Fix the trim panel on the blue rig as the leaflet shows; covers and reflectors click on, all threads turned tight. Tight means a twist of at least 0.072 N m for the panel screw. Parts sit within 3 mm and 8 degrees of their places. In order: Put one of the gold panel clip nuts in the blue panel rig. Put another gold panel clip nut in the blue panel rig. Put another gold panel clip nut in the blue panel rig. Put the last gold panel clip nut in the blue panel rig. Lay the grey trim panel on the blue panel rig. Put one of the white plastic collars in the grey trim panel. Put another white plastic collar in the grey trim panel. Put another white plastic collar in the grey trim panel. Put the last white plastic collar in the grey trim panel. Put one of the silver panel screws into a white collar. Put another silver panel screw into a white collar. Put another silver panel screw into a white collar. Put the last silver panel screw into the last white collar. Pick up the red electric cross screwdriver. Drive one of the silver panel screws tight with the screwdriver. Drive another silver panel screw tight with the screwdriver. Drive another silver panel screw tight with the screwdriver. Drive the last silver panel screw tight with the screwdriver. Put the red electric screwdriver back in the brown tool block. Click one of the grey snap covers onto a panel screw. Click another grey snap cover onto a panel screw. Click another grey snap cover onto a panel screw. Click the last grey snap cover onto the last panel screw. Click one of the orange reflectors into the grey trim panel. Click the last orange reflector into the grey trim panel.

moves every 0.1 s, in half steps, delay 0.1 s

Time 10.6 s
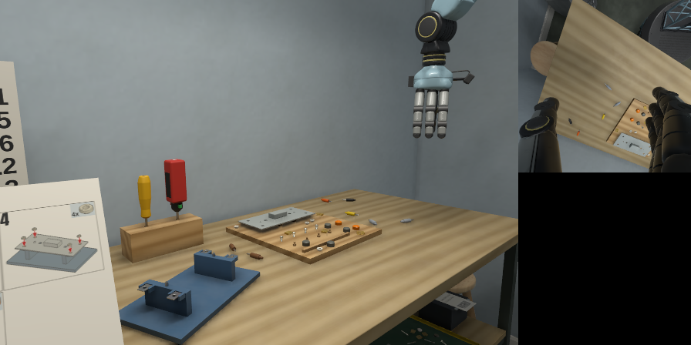C511 R623520523500600499457500410152t500408676i530590678m500590678r470590678e659365455

hold
R500504500
R500516500e500516500
R500532500e500532500
R501548498e500546500
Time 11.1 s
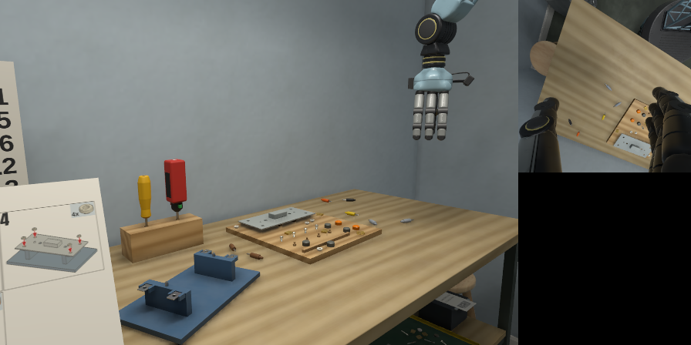C511 R623522523500600499457500410152t500408676i530590678m500590678r470590678e659366455

R500552500e499550502
R500550500e499550502
R498546499e500546500
R499544497e500544500
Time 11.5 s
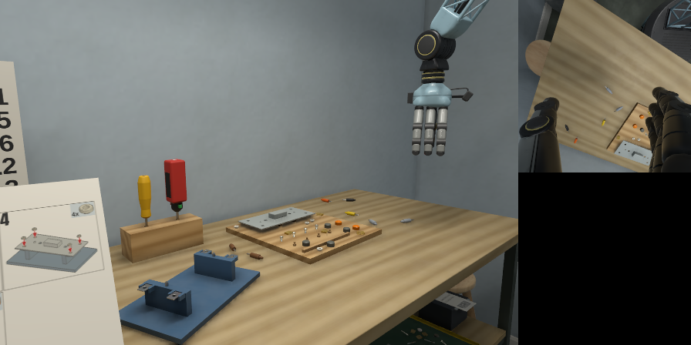C511 R623533524500600499457499410152t500408676i530590678m500590678r470590678e659376455

R500542500e500542500
R500540500e500540500
R500538500e500540500
R498530499e502534496
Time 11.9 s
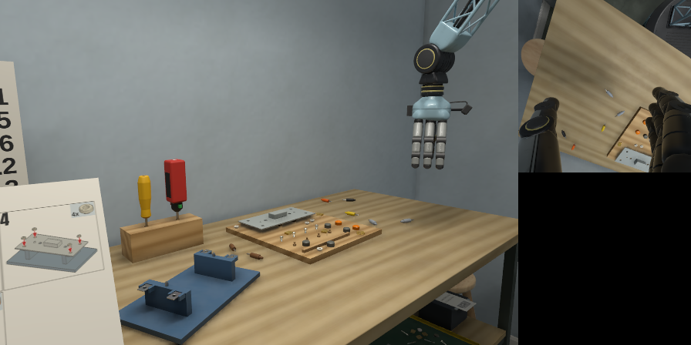C511 R623542523500600499457499410152t500408676i530590678m500590678r470590678e659385455

R500516500e502522496
hold
hold
hold
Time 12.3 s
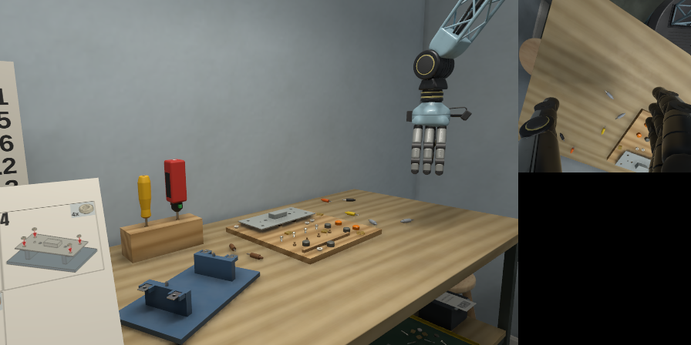C511 R623545523500600499457500410152t500408676i530590678m500590678r470590678e659390455

hold
hold
Ri500504498r500504498
Ri500515493r500515493
Ri500524487r500524487
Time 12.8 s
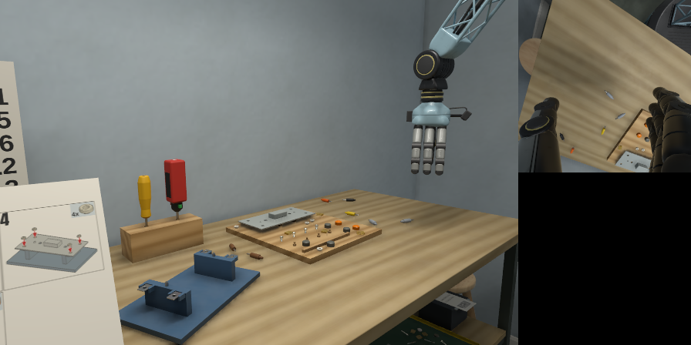C511 R623545523500600499457499410152t500408676i530592677m500590678r470592677e660390455

Ri500527483r500527483
Ri500520485r500520485
hold
hold
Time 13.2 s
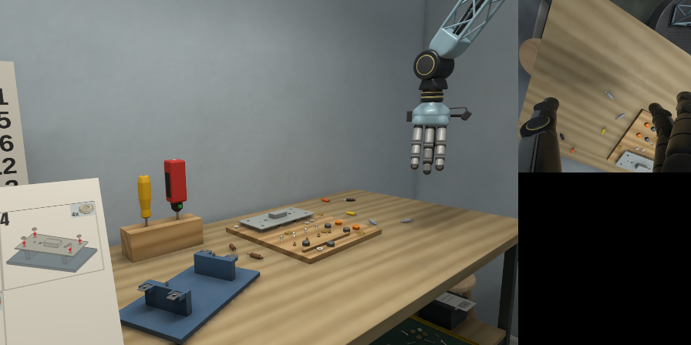C511 R623545523500600499457499410152t500407676i530621660m500590678r470621660e660390455

hold
R478502485500504500500t500501500m500499500
R457506470500508500500t500504500m500496500
R431508454500512500500t500508500m500493500
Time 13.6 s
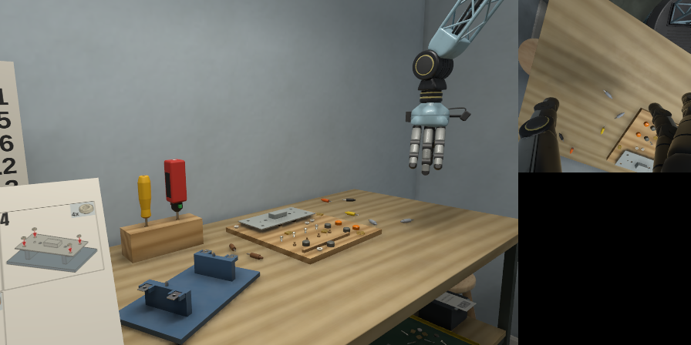C511 R620545522500600499455499410152t500408676i530624657m500589678r470624657e659390455

R418510445500514500500t500510500m500491500
R411512440500518500500t500510499m500490499
R411512440500520500500t500509499m500490499
R409512439497522501500t500507500m500490500e423482512
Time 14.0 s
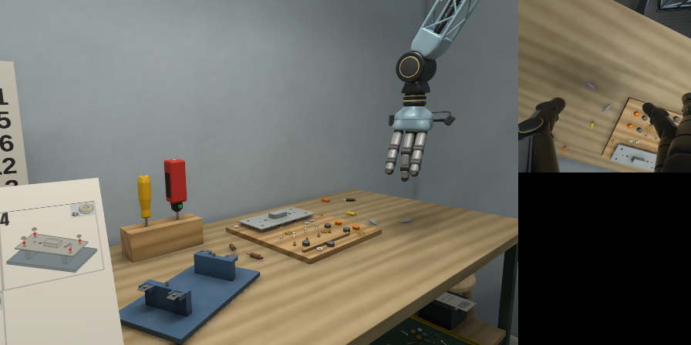C511 R603548511500600500445500416133t500420676i530624657m500577678r470624657e646384458

R409514439497524501500t500506500m500490500e422484509
R411514440497526501500t500507500m500489500
R409514439499528502500t500507500m500489500
R409512439499528502500t500508500m500489500
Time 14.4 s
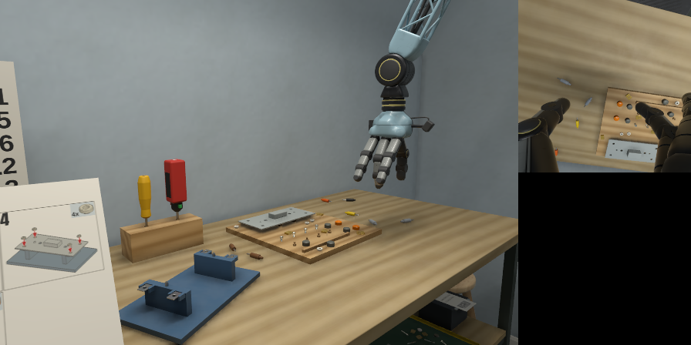C511 R585551498499600499431499428112t500428676i530624657m500564678r470624657e628380460

R409512439499528502500t500508500m500489500
R409512439497530501500t500508500m500489500
R409512439498530499500t500509499m500489496
R412512438500530500500t500509500m500489491
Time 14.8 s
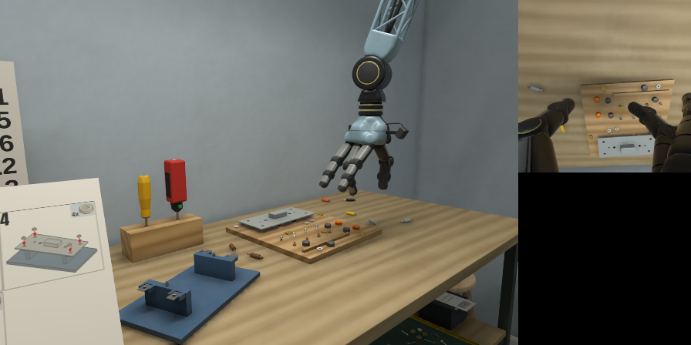C511 R566553486498600498417498445090t500437676i530624657m500550678r470624657e606377459

R410512437499532502500t500509500m500489487
R410512437499532502500t500509500m500490486
R411512440499532502500t500509498m500490491
R409512441500532500500t500510494m500490496
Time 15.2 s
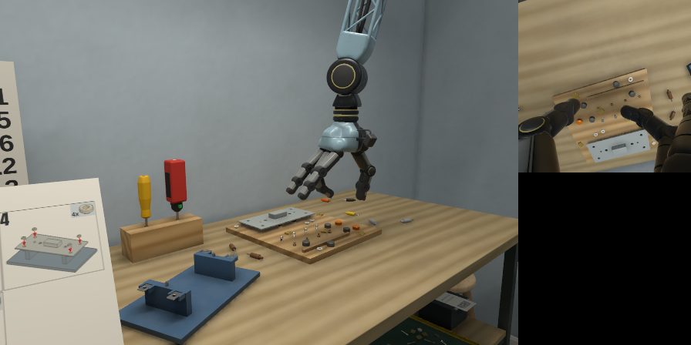C511 R547556473497600499406497466065t500447676i530624657m500535662r470624657e581376455

R409512439500532500500t500511489m500490499
R411512440499530502500t500511485m500489499
R412514438499530502500t500510487m500489500
R412514438499530502500t500509492m500495500
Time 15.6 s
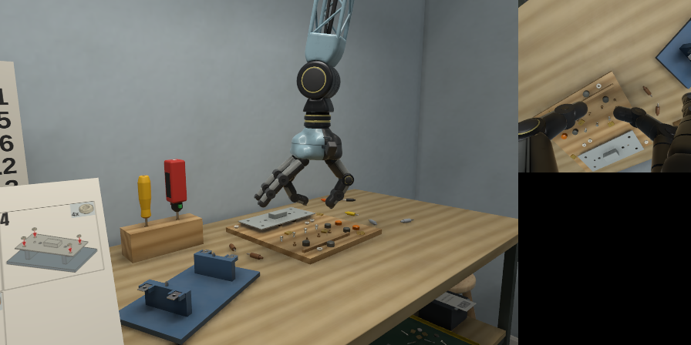C511 R529559461497600499401497489037t500462663i530624657m500522660r470624657e559377447

R409512436500530500500t500507497m500496500
R409512439500530500500t500506500
R411512440501528503500t500506501
R411512440501526503500t500507501
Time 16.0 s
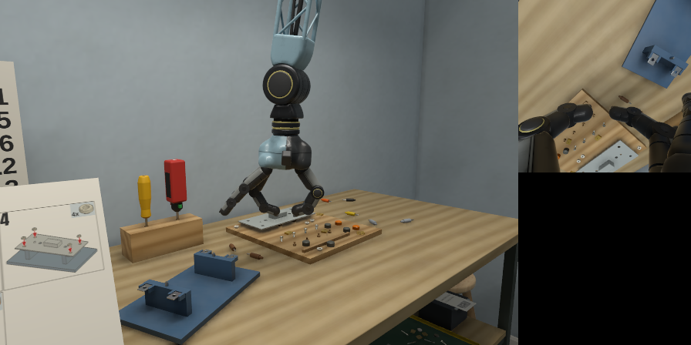C511 R510561448497600500401497511024t500470657i530624657m500517660r470624657e540380435

R411512440500526500500t500506500
R409512439500524500500t500506500
R410514437501522503500t500505500
R412512438501520503500t500505500
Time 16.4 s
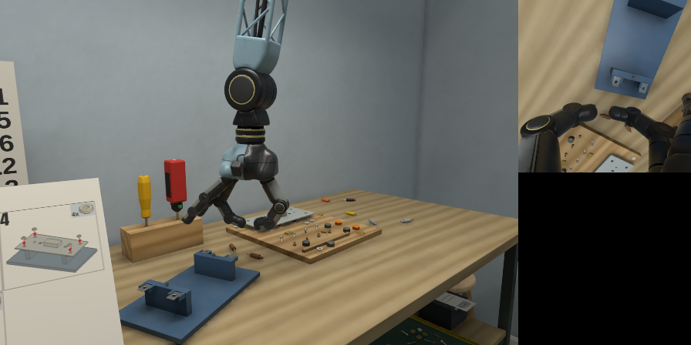C511 R491564435496600501405496529016t500477658i530624657m500517660r470624657e525383422

R414512439500520500500t500501499i500499501m500496499r500499501
R421516447500516500500t500501499i500501500m500500501r500501500
R435522456502512501500t500501499i500500501m500499499r500500501
R458528471501508503500t500502500i500501500m500502500r500501500
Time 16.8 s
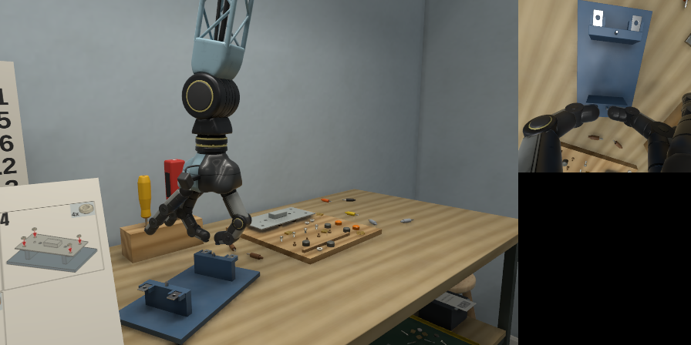C511 R474567424496600501409496542012t500480657i530625656m500515660r470625656e512388409

R478530485
R495520497m500501501
R500508500500500500500
hold
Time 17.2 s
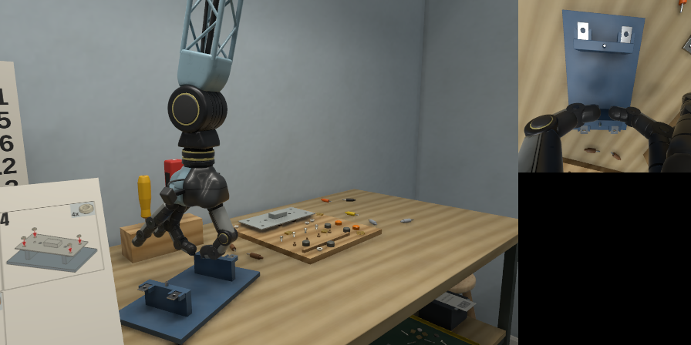C511 R470572421496600502410495544012t500481657i530625657m500516660r470625657e507393404

hold
hold
R504510506
R508522511
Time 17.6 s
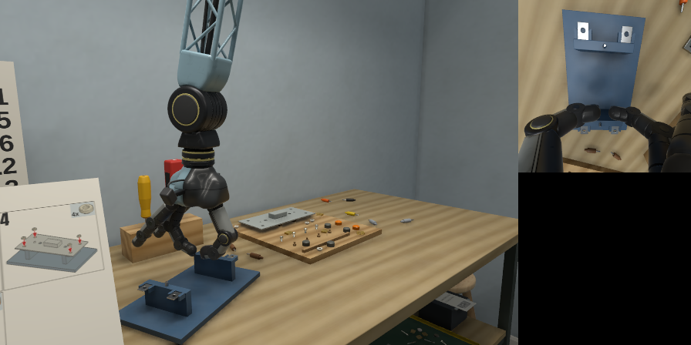C511 R470572421496600502411495544012t500482657i530625656m500516660r470625656e507394404

R510528511
R510528511
R508526506
R504526502502502501500
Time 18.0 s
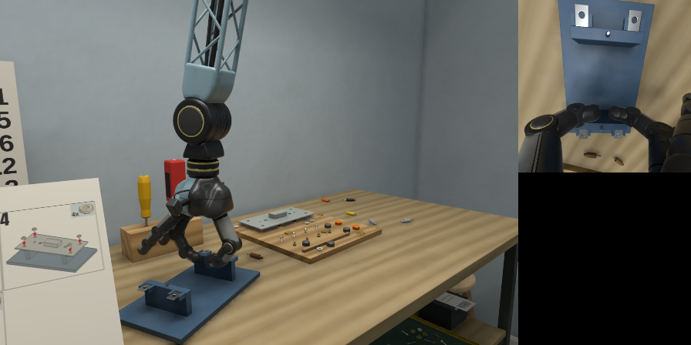C511 R472578423496600502410496544012t500482657i530625656m500516660r470625656e507398407

R499526502
R500526500
R504518506
R506512510
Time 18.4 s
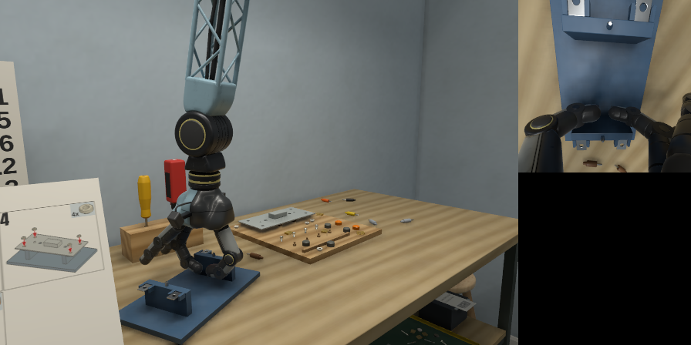C511 R472583423496600502411495545012t500482657i530625656m500516660r470625656e506403407

R508506515
R508502515
R507500517
R509500518
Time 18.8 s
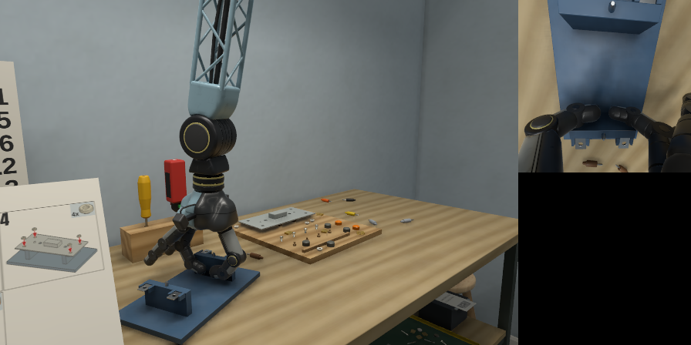C511 R473585426495600502411495545012t500482657i530625656m500516660r470625656e507405409

R511500523
R514500527t500499501
R517500535
R519500538
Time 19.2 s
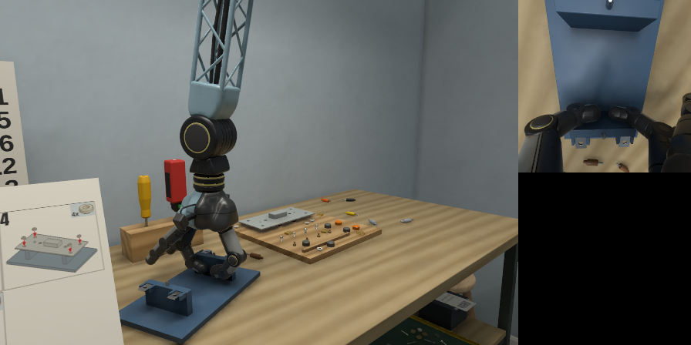C511 R474585427496600503412495546012t500481658i530625656m500516660r470625656e507405409

R522500542
R524500543
R523500544
R521498539
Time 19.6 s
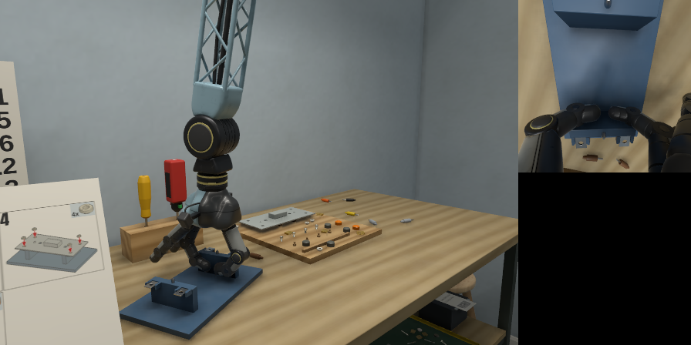C511 R475585430496600504411495546012t500481658i530625656m500516660r470625656e508405411

R512496521
R503490504m500501499
R498478495
R498468495
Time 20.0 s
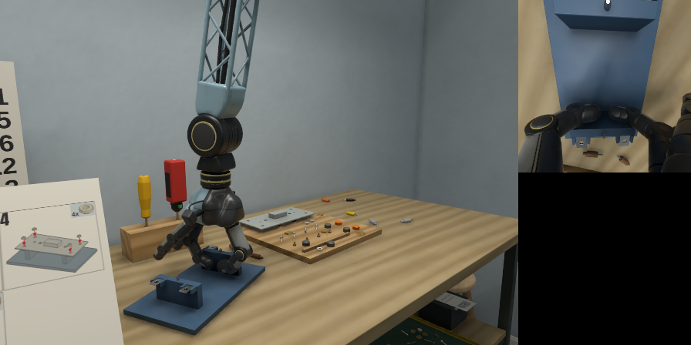C511 R476584432496600503411495546012t500481658i530625656m500517660r470625656e509404412

R498466495497498501500
R496466494
R495466491m500500501
R496468494
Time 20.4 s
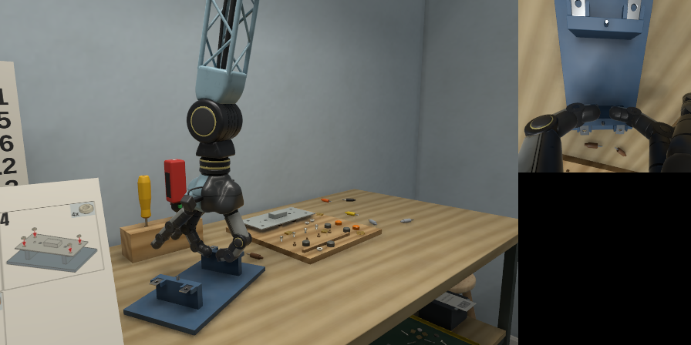C511 R476577431495600502411495545013t500481658i530625656m500517659r470625656e511398413

R499480497
Rm500499500
hold
R501500503
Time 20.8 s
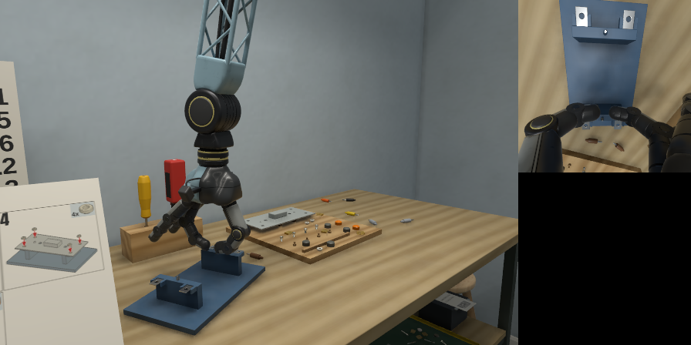C511 R475573430495600502411495545013t500481658i530625656m500517660r470625656e511394411

hold
hold
hold
R505480504t500499500m500502500
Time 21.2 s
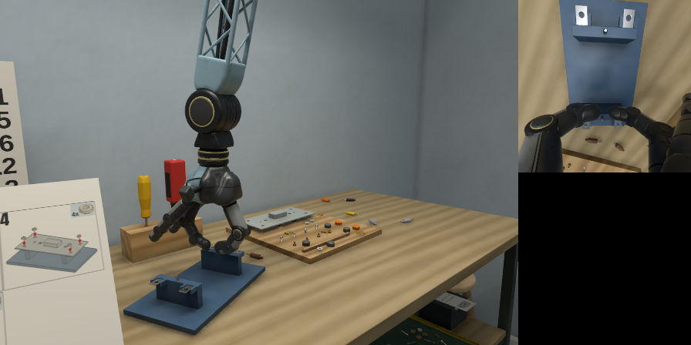C511 R475573430495600502411495545013t500481658i530625656m500517660r470625656e512394412

R511460514500502500500
R530458543500510500500m500501500
R550474571500520500500
R562490594500528500500
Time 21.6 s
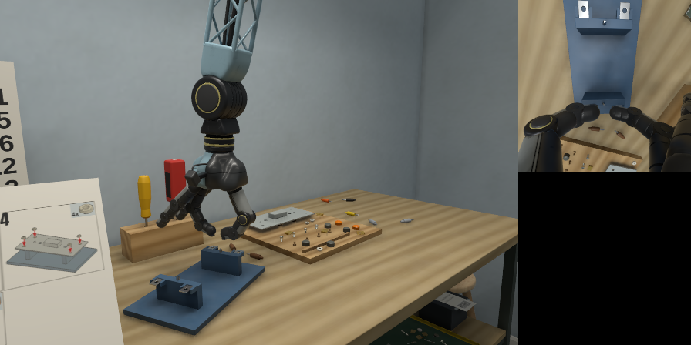C511 R480567436496600503413495549015t500480658i530625656m500518660r470625656e515389414

R567498601498534499500
R571500603498540499500
R571500603500546500500
R571500603500548500500e551508555
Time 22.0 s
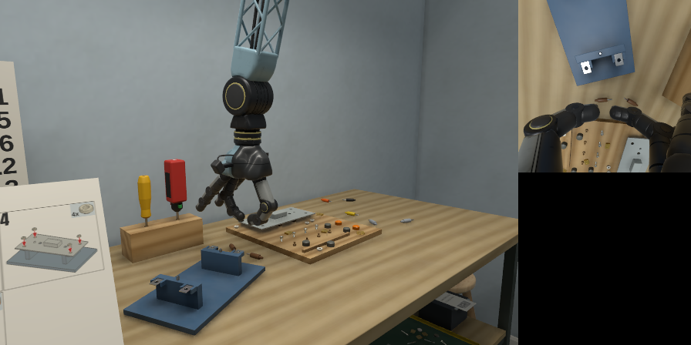C511 R493566457496600503429495570015t500480658i530625656m500518660r470625656e525388426

R569500602500550500500e552510554
R568500603500552500500e547514549
R569500602500554500500e542514542
R569500602500554500500e539516539
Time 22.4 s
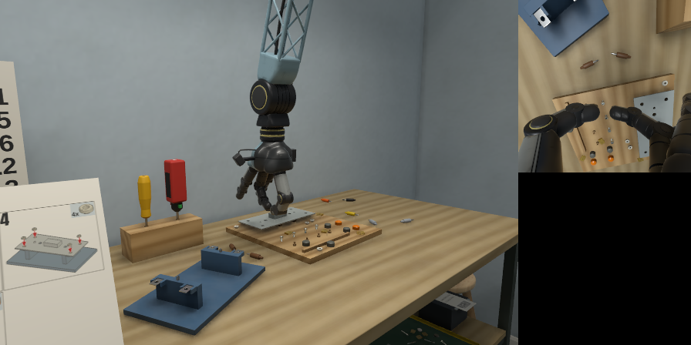C511 R508566478498600504459496591015t500480658i530625656m500518660r470625656e536390437

R567500601500554500500e538518536
R569500602501554498500e538522536
R569500602501552498500e537524533
R569498602500550500500e535528532
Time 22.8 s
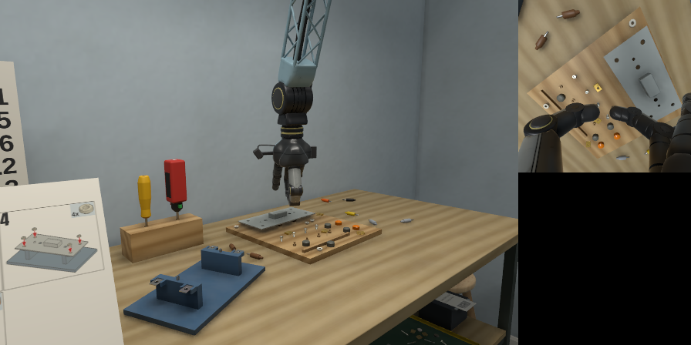C511 R522566499500600504497496600015t500480658i530625656m500518660r470625656e544395445

R570500600500548500500
R571500603502546501500
R567502601502542501500
R562516592502538501500
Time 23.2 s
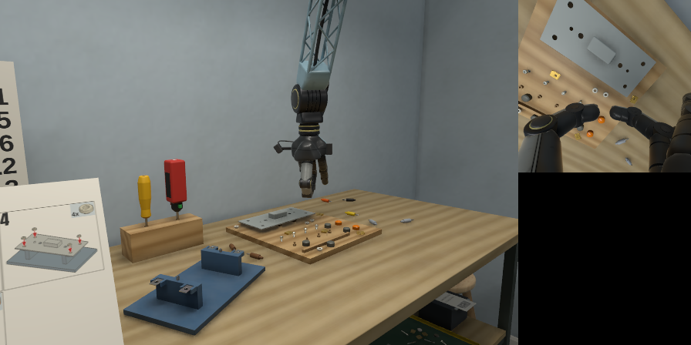C511 R537566520502600503532497595015t500480658i530625656m500518660r470625656e552402452

R555534580500532500500
R535554552500522500500
R518564527503514499500
R502558505503508499500
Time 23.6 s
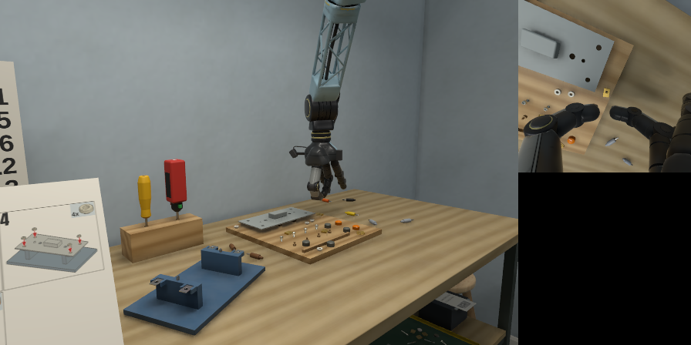C511 R547574534502600501551498586015t500480658i530625656m500518660r470625656e558415459

R498544499
R498522499
R501508498
hold
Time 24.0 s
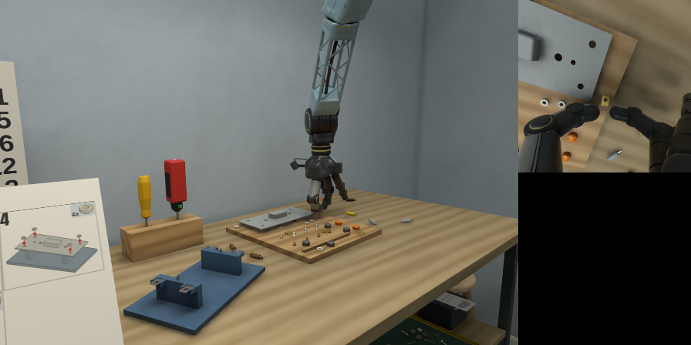C511 R547582535503600502553497585015t500480658i530625656m500518660r470625656e558425459

hold
hold
R500500500
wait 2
R502502501
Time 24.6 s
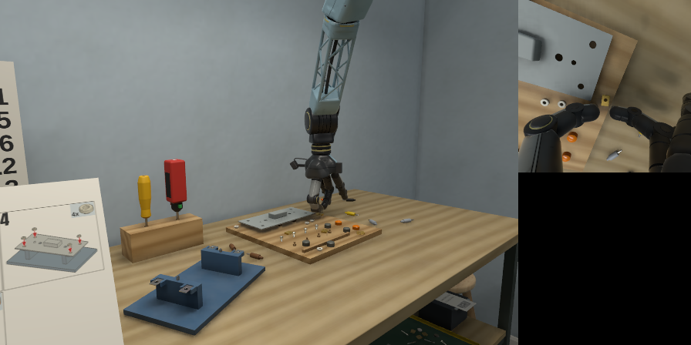C511 R547582535503600503553496585015t500480658i530625656m500518660r470625656e558425459

R504506502502498501500
R504510502
R502510501
R500510500500498500500
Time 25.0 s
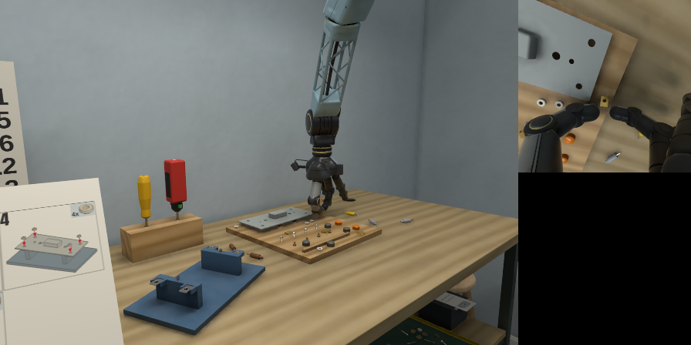C511 R547584535502600503552496585015t500480658i530625656m500518660r470625656e559425460

R500510500
R501510498
R501512498
R500512500
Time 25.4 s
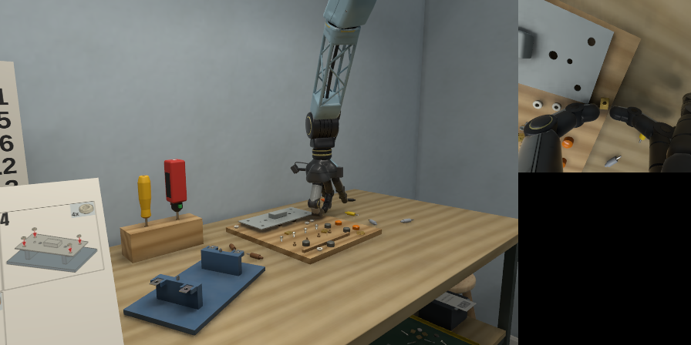C511 R547586535502600503551496586015t500480658i530625656m500518660r470625656e559427460

R500510500
R500498500t500499500
hold
hold
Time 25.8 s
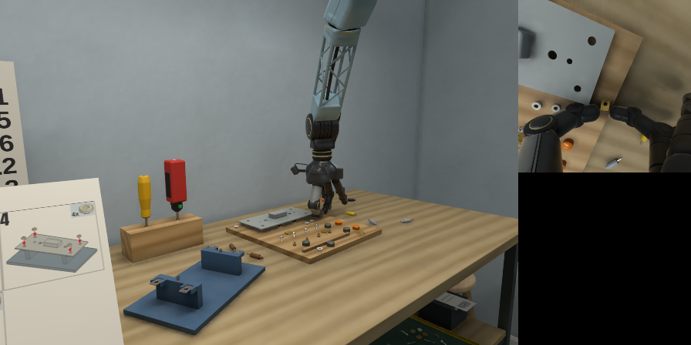C511 R547586535502600503551496586015t500480657i530625656m500518660r470625656e559428460

hold
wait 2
R502500501t500503500m500497500
Rt500505500m500495500
Rm500495500
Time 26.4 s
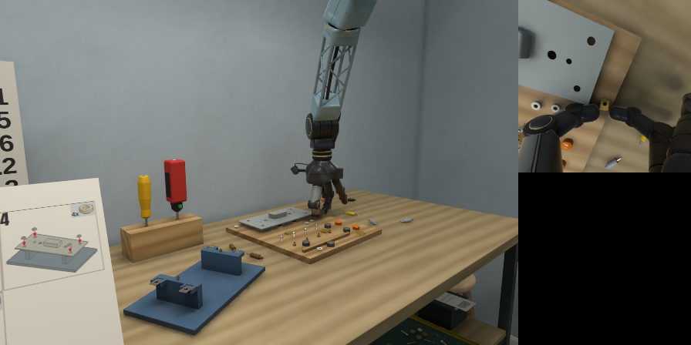C511 R548586535502600503551496586013t500481658i530625656m500517660r470625656e559428460

Rt500504501m500495500
Rt500499500i500499501m500499499r500499501
Rt500501499i500496504m500496498r500496504
R500500500t500501498i500493506r500493506
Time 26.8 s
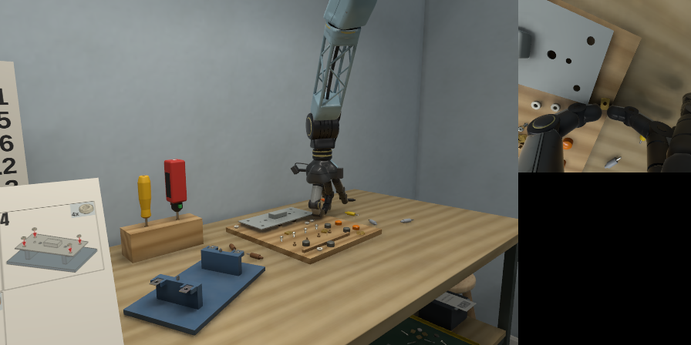C511 R548586535502600503551496586007t500483658i530625657m500513660r470625657e559428460

R500496500t500502499i500493506r500493506
R500488500i500494505r500494505
R500474500i500493505r500493505
R499452497500496500500i500495504m500496499r500495504
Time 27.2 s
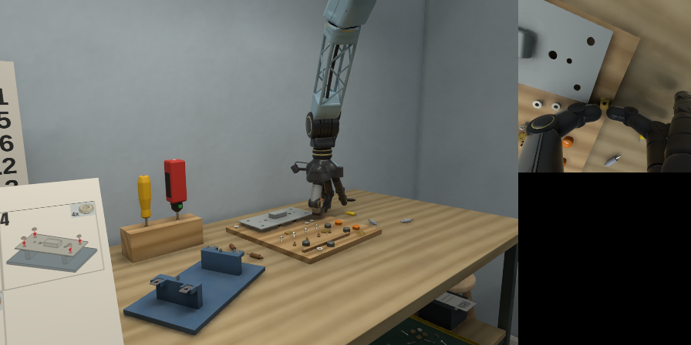C511 R548585535502600503551496586007t500483658i530617664m500513660r470617664e559427460

R497424496500488500500
R488412483500476500500t500503498i500497502r500497502
R469428450498464499500i500500499r500500499
R448456418496454498500
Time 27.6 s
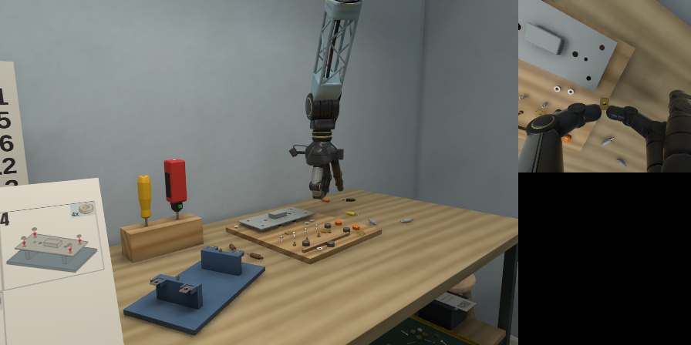C511 R546570533501600504540495591007t500483658i530612668m500513661r470612668e559413459

R435482400496446498500i500497501m500496498r500497501
R433494395498442499500i500494504r500494504
R434500393497440501500
R434500393496436500500
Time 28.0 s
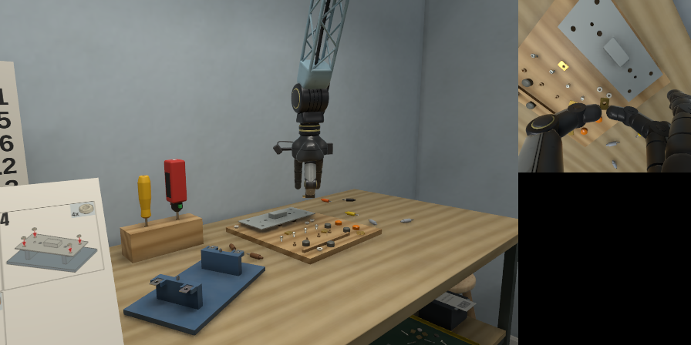C511 R533566512500600504502496600007t500483658i530608669m500513661r470608669e554399453

R433500395496434498500
R431500394496434498500
R431500394498436499500
R433500395498436499500
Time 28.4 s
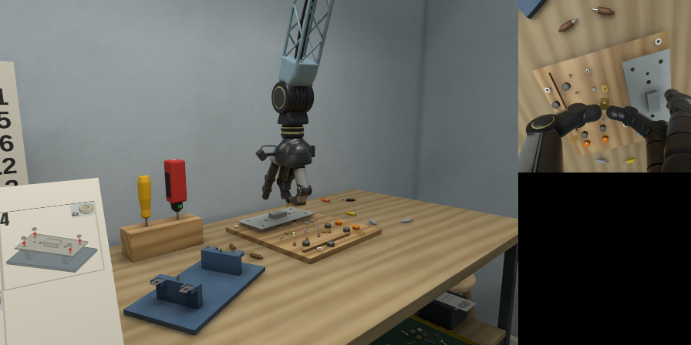C511 R519566490500600502455498590007t500483658i530606670m500513661r470606670e547393447

R434500393496438498500
R433500395496442498500
R433500395498448499500
R437508399498454499500
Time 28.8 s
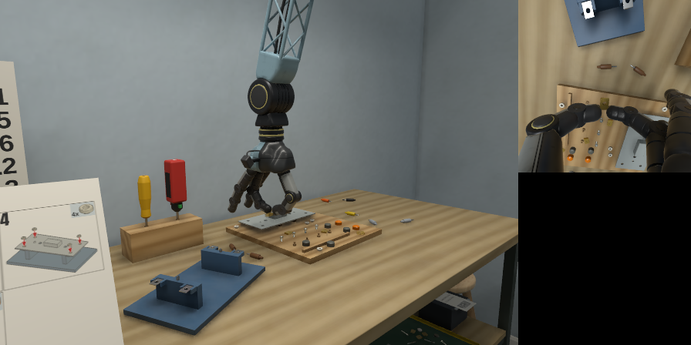C511 R505566468500600500421499562007t500483658i530606670m500513661r470606670e538390439

R447528412499462497500
R459548434499472497500
R471556453500486500500
R483546465499496502500
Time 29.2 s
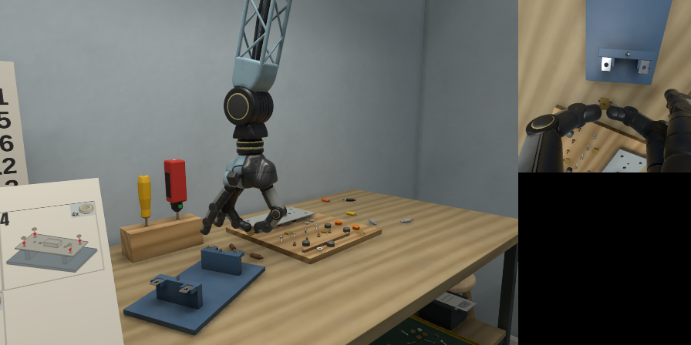C511 R494573452501600500408501540007t500483658i530606670m500513661r470606670e526393430

R490526471
R491508478
R494500488
hold
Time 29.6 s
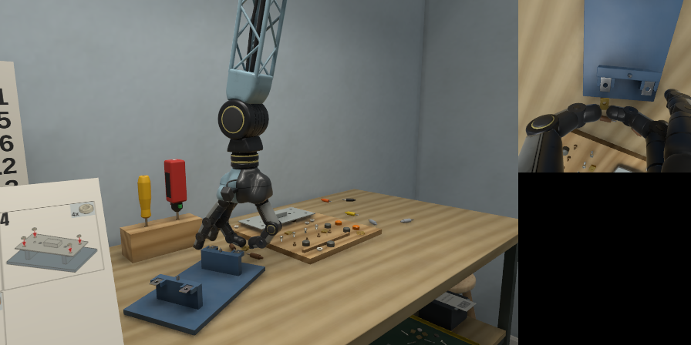C511 R492578446500600500408500540007t500483658i530606670m500513661r470606670e522398427

hold
hold
R500500500500498500500
R500500500
